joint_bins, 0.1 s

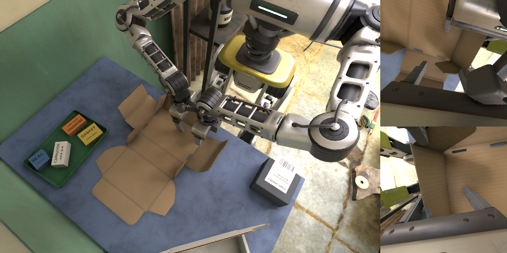R joints 31 49 -72 121 50 -73 -22, 280 -133 17, -1 21 -98, 100 -1 -2, 96. L joints 82 5 -110 98 80 -70 5, 327 -40 82, -3 0 -100, -100 1 3, 79. Torso joints 465. Base. Camera 648 59 802, -39 -19 -90, -50 87 3

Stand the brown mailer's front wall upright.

129 127 129 126 129 128 126 185 128 128 128 126 129 129 126 181 128 128 128 128
